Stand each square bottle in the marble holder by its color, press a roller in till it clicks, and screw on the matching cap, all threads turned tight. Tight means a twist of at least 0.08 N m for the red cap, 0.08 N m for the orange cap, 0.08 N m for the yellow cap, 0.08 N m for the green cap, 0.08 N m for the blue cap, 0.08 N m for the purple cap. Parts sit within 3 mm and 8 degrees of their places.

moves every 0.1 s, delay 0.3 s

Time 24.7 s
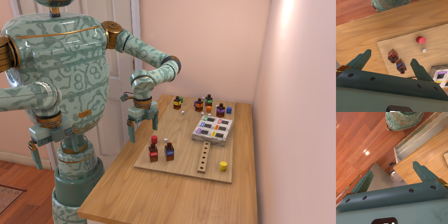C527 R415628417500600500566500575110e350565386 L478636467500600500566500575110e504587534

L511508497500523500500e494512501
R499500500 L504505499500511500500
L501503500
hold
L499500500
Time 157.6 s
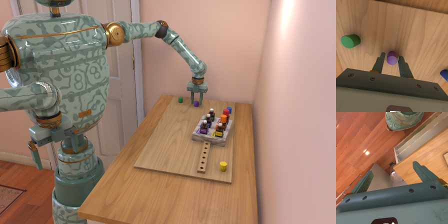C527 R415628417500600500566500575110e349565386 L543660590500600500595500468026e491559609

L499499500500500500496
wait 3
L500483489500488500500
L500467475500475500500
L500462456500464500500
L500468443500458500500
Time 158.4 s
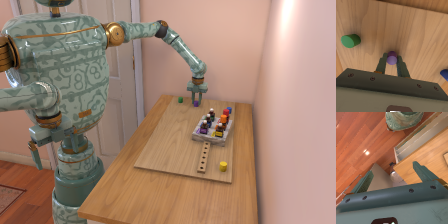C527 R415628417500600500566500575110e349565386 L543660590500600500595500468026e491559609

L500472437500456500500
L500473435500455500500
L500472435500454500500
L500472435500454499500e517534472
L500474434500454499500
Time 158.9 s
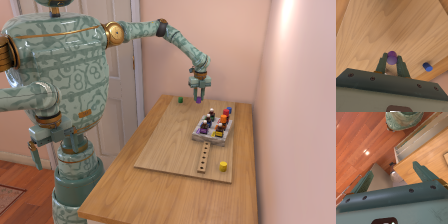C527 R415628416500600500566500575110e349565386 L543644567500600500595500530026e492558608

L500477434500454500500
L500487433500454500500
L500498433500455499500
L499507437500458499500
L499511447500463499500
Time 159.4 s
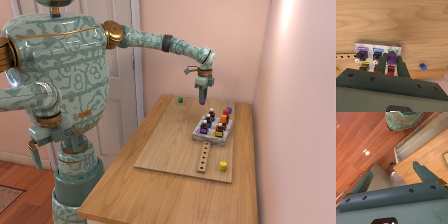C527 R415628417500600500566500575110e349565386 L544630533500600500542500591026e501575592

L499512468499475499500
L500511488499486499500
L500508499499494500500
hold
hold
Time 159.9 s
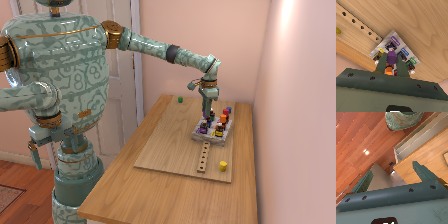C527 R415628416500600500566500575110e349565386 L544632504500600501476499597026e508582567

hold
L498500502
L497501503
L497505502
L499510500500496500500
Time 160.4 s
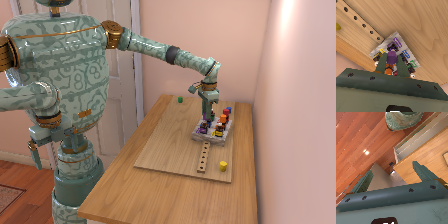C527 R415628416500600500566500575110e349565386 L544634504500600500471500596026e508583566

L500512500500477500500
L499510500500457500500
L499506501500446499500
L500504501500448499500
L500502500500467500500
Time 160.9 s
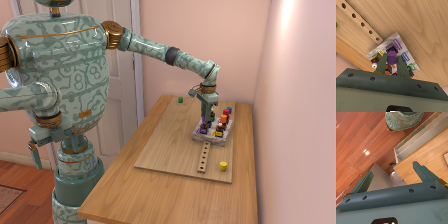C527 R415628416500600500566500575110e349565386 L543638504500600500459500591026e507584567

hold
hold
hold
L500502500500523500507
L500505500500546500500
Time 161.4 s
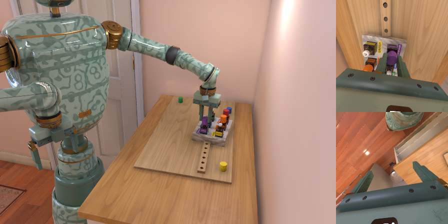C527 R415628416500600500566500575110e349565386 L543640504500600500410500544026e508583567

L499505500500556500500
L499502501500557500500
L500502501500557501500e497508499
L500502500500557501500
L500502500500557500500
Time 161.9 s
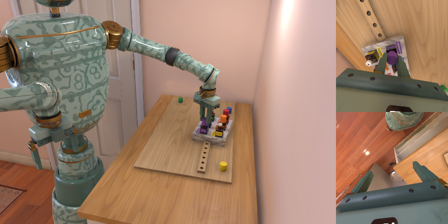C527 R415628417500600500566500575110e349565386 L543641504501600500454500589026e507585567

L500502500500558500500
L500502500500557500500
L500502500500557500500
L499502500500557500500
L500502500500557500500
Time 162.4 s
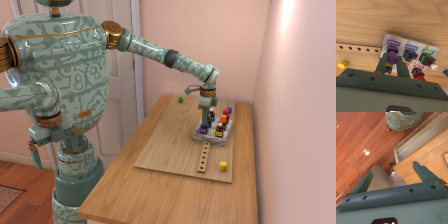C527 R415628417500600500566500575110e349565386 L543641504500600500545500590026e506587567

L500502500501557500500
L500502500501557500500e497507497
L500502500500558501500
L500502500500558501500
L499502500500557500500
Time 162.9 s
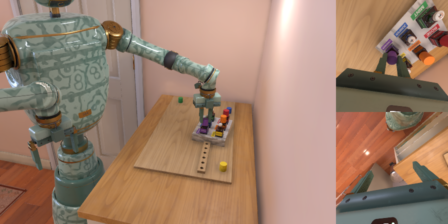C527 R415628417500600500566500575110e349565386 L543641504500600500600500507026e505589566

L499502500500557500500
L500502500500557500500
L500502500500557501500
L500502500499558501500e496508498
L499502500499558500500
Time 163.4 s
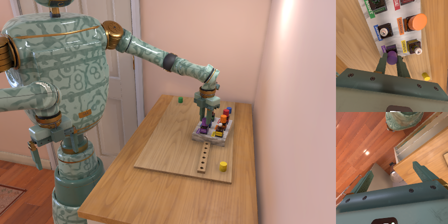C527 R415628417500600500566500575110e349565386 L543642504500600500547500412026e504592565

L499502500500557500500
L500502500500557500500
L500502500500557501500
L499502500500557501500
L499502500500557501500
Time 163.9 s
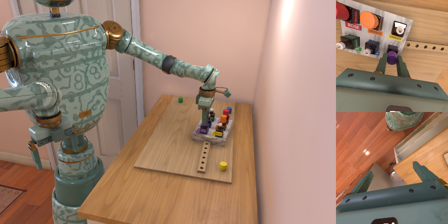C527 R415628417500600500566500575110e349565386 L543642504501600500456500410026e503594564

L499502500500553501500
L499502500500535501500
Le497505498
hold
L499502500500500500500
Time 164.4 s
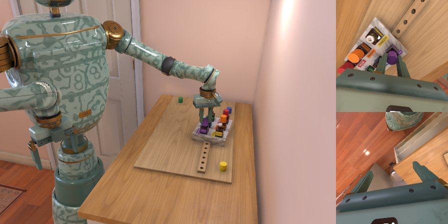C527 R415628417500600500566500575110e349565386 L543642504500600500400500490026e502596563

hold
hold
L500502500500499501510
hold
hold
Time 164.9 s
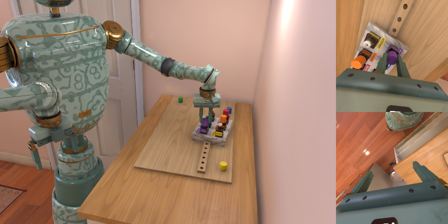C527 R415628417500600500566500575110e349565386 L543642504501600500400501502026e502597563

L499502500500500500500
hold
hold
L500499500500495500500
L500498500500475499500
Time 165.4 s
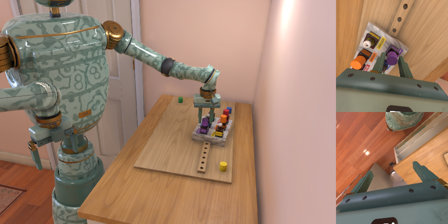C527 R415628417500600500566500575110e349565386 L543643504500600500400500502036e502597563

L500498500500453499500
L500498501500442500500
L500498501500440500500
L499499500500439499500
L499500500500440499500
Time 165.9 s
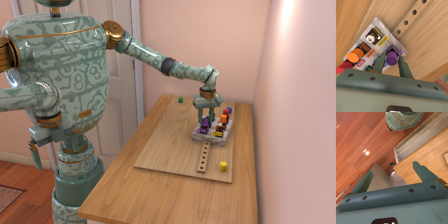C527 R415628416500600500566500575110e349565386 L543642504500600500405500468036e502596563

L500500501500439500500
L500499501500439500500e501498500
L500499500500439499500
L499500500500440499500
L500499500500440500500
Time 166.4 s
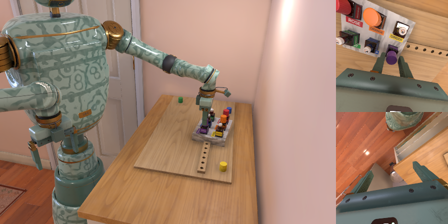C527 R415628416500600500566500575110e349565386 L543642504500600500485500401036e504593565

L500500500500439500500
L500500500500439500500
L500499501500439500500
L500499501500439500500
L500500500500439500500
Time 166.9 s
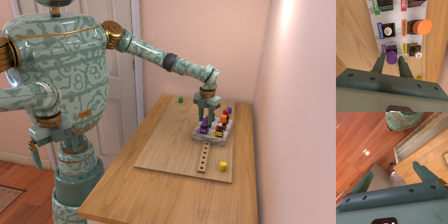C527 R415628417500600500566500575110e349565386 L543642504500600500582500442036e504591565

L499500500500440500500
L499499500500440499500
L500499501500440499500e501498500
L500499501500443500487
L499500500500464500500
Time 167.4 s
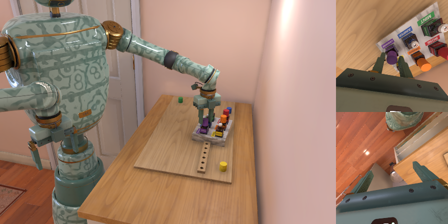C527 R415628417500600500566500575110e349565386 L543642504500600500588500548036e506588566

L500500500500486500500
hold
L500500500500504500496
L500500500500524500500
L499501500500546500500
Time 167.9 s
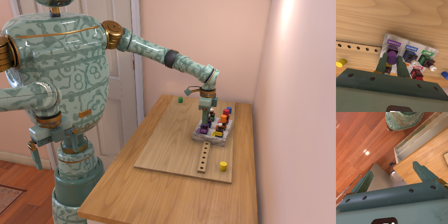C527 R415628417500600500566500575110e349565386 L543642504500600500530500595026e506587566

L499501500500557501500
L499501500500559501500
L499501500500559501500
L499501500500560501500
L499501500500559501500
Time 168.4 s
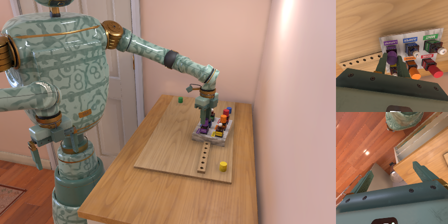C527 R415628417500600500566500575110e349565386 L543642504500600500576500565026e506588566

L499501500500559501500e497508498
L499501500500559501500
L499501500500559501500
L499501500500559501500
L499501500500560501500
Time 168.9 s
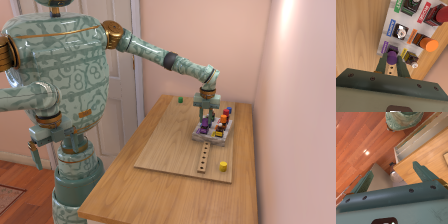C527 R415628417500600500566500575110e349565386 L543642504500600500593500464026e505591565

L500501500500559501500
L500501500500559500500
L499501500500559500500
L499501500500560501500
L500501500500559501500e496507497
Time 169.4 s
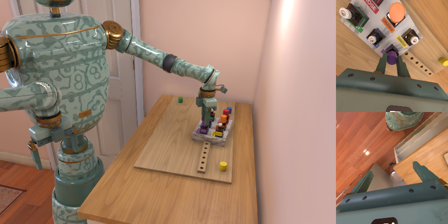C527 R415628417500600500566500575110e349565386 L543642504500600500512500401026e504593564

L500501500499559501500
L499501500499559501500
L499501500500556501500
L500501500500536500500
hold
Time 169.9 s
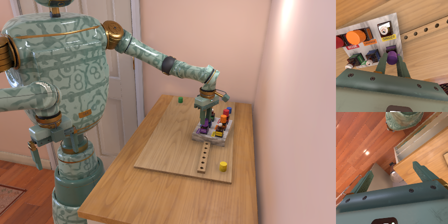C527 R415628417500600500566500575110e349565386 L543642504500600500419500442026e503595563

hold
hold
L500500500500507500500
L499500500500511500500
L499500500500509500500
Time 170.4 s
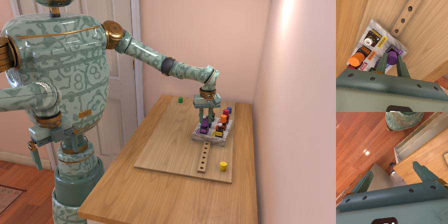C527 R415628417500600500566500575110e349565386 L543642504500600500400500491026e502596563

hold
hold
L500500500500500500510
hold
hold
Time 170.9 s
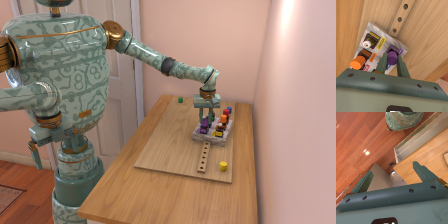C527 R415628417500600500566500575110e349565386 L543642504500600500400500502026e502596563

hold
L500498501
L500489501
L499479503500497500500
L496473515500482500500
L492474531500465500500
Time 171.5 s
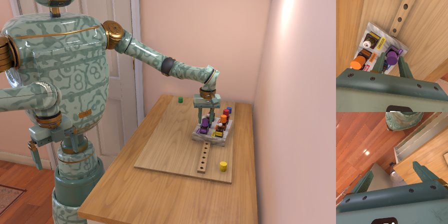C527 R415628417500600500566500575110e349565386 L543642504500600500400500502036e502596563

L489485549500454500500
L487498560500447501503
L485507565500444501500
L485512565500444500500
L485514565500444500500
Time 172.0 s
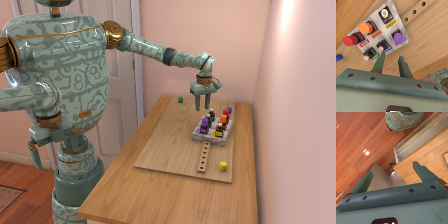C527 R415628416500600500566500575110e349565386 L540632519501600500413501451036e503588577

L485514564500445500500
L485513563500445500500
L486513563500445500500
L486513563500446500500
L486513564500446500500
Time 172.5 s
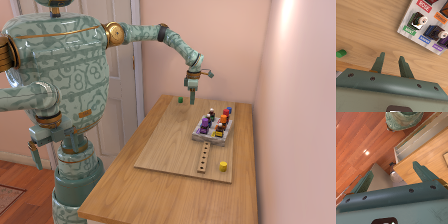C527 R415628417500600500566500575110e349565386 L532639553501600500496500400039e493563607

L486513563500446500500
L486514563500445500500
L487514557500449500500
L489514550501456500500
L493512532501470500500
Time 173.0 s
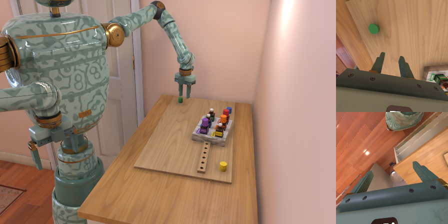C527 R415628417500600500566500575110e349565386 L524646586500600500582500443039e486535609

L497510515500484500500
L499505504500494500500
hold
hold
hold
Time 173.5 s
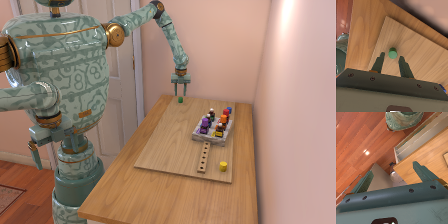C527 R415628417500600500566500575110e349565386 L520653604500600499600500498039e485534610

hold
hold
L500500499
hold
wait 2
L501510500
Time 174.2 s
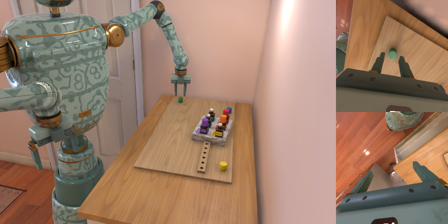C527 R415628417500600500566500575110e349565386 L520653604500600500600500498039e485535610

L502520500
L502520500
L501513500
L499506500
hold
hold
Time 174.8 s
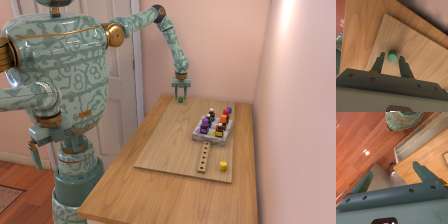C527 R415628417500600500566500575110e349565386 L521659604500600500600500498039e487540611

L500499501500500500484
hold
hold
hold
hold
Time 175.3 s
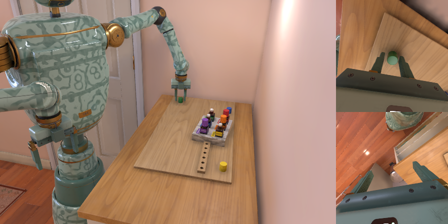C527 R415628417500600500566500575110e349565386 L520661604500600500600500498037e487542611

L500500500500500500496
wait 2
L504485492500487500500
L509470482500472500500
L514468470500460500500
L519475459500454500500e512485482
L522480455500451500500e516489478
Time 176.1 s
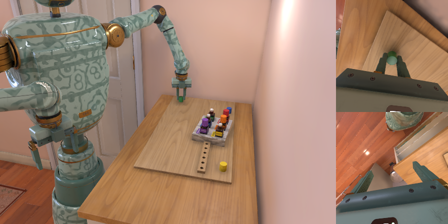C527 R415628417500600500566500575110e349565386 L522657602500600500599500511026e487540610

L523481453500450500500e517491475
L523480454500450499500e517490472
L523479453499450499500e517486466
L523479453499450499500
L523480453499450499500
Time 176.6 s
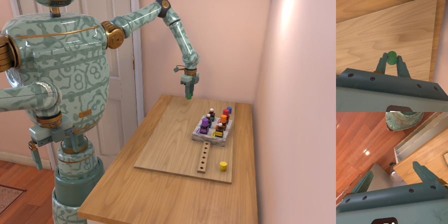C527 R415628417500600500566500575110e350565386 L532644580500600501557500582026e493531600

L523479453499451499500e512493466
L523480453499451499500e509501478
L523482454499450499500e510507480
L523487455499450499500e512511478
L521500458500454499500e513518477
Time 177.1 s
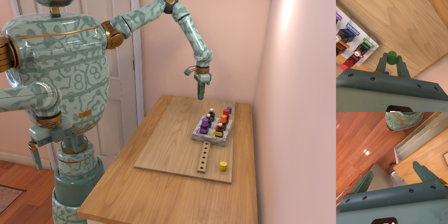C527 R415628416500600500566500575110e350565386 L545634555500600501471499596026e502525580

L517511466500460499500e513522477
L510514480499473499500e509517484
L504509493499485499500e504508493
L501504500e501504501
Le500502502
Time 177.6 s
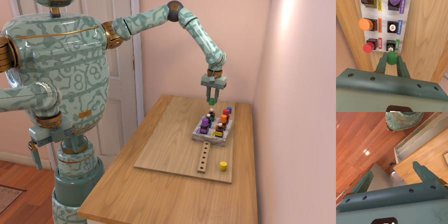C527 R415628416500600500566500575110e349565386 L555633534499600501411499545026e508532568

hold
hold
L498506501
L497512501500496500500
L498514500500478500500e503508496
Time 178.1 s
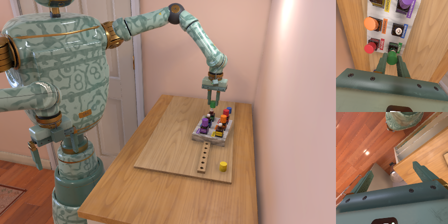C527 R415628416500600500566500575110e349565386 L556634534500600500408500538026e509535567

L499511500500459500500
L499507500500450499500
L500504500500452499500
L500501500500469499500
L500500501500488500500
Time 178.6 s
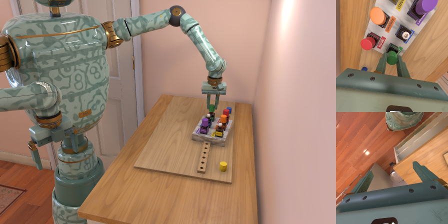C527 R415628417500600500566500575110e349565386 L555640534500600500400500499026e510537564

hold
hold
L499500500500500500500
hold
L500501500500513500507
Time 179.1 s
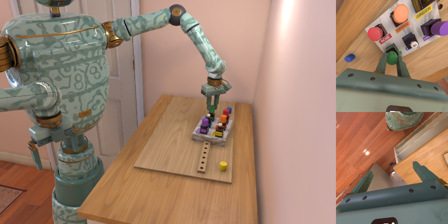C527 R415628417500600500566500575110e349565386 L555641534500600500407500463026e510535560

L500504501500535500500
L500505501500551500500
L500503500500557501500
L500503500500558501500
L499503500500558501500
L499503500499559501500
